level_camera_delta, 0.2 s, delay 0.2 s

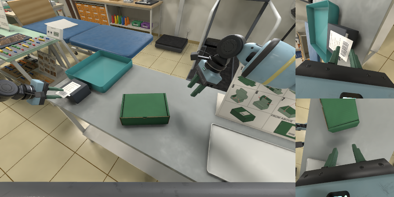R 200 373 380, -34 94 0, -1 0 100, 45. L -481 466 446, 34 71 62, -35 71 -61, 30. Base. Head 0 49. Camera 555, 0 75 66, 100 0 0

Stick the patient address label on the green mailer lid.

R500500500 L502493504500500500470 B500500500 E499500
